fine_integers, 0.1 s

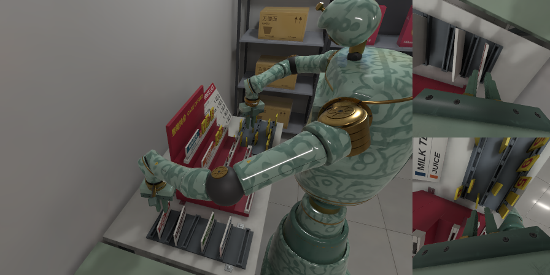R 389 -204 144, 0 0 -100, -74 -67 0, 16. L 548 362 96, 0 -1 -100, 98 22 0, 16. Base. Camera 138 834 824, 35 -74 -58, -91 -40 -3
38856,-20444,14382,-28696,12760,-15,1606,54799,36204,9585,19654,24497,-91,1606,0,0,0

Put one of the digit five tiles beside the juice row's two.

37573,-23184,12074,-25806,17899,-6,1606,54805,36209,9594,19654,24497,-87,1606,-1,1,-1
